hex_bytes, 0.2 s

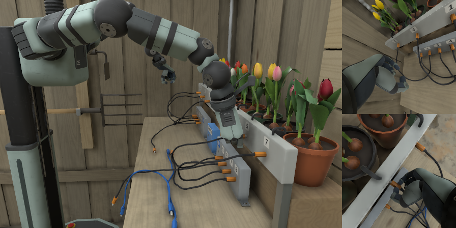R 187 242 628, 32 70 64, 6 66 -75, 1, tips 15 29 90, 15 48 91, 5 38 52, -9 37 47. L -13 167 1223, 0 100 0, -73 0 -68, 12, tips 14 -22 90, 14 -57 91, 6 -37 63, -8 -34 55. Base. Camera 1198, 0 26 97, 100 1 0

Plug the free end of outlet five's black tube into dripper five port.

7F1806802800800800FBE7F677D8417DF882850800800800800800800800800800800800800D94800800800800800800800800800800800800800800800
